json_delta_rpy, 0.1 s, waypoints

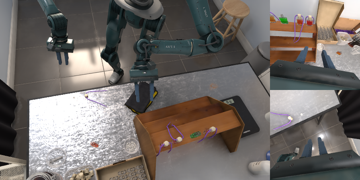R 509 -110 122, 30 11 -95, 54 -83 8, 20. L 504 343 222, 65 52 -56, 60 -80 -5, 47. Camera 817 407 883, -43 -16 -89, -51 85 10

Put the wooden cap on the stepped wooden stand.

{"right": {"position": {"x": -40.9, "y": -52.8, "z": 21.1}, "rotation": {"roll": 0.0, "pitch": 0.9, "yaw": 0.1}}, "left": {"position": {"x": 8.6, "y": -99.7, "z": -34.7}, "rotation": {"roll": -5.8, "pitch": 7.5, "yaw": -6.0}, "grip": 0.40}}
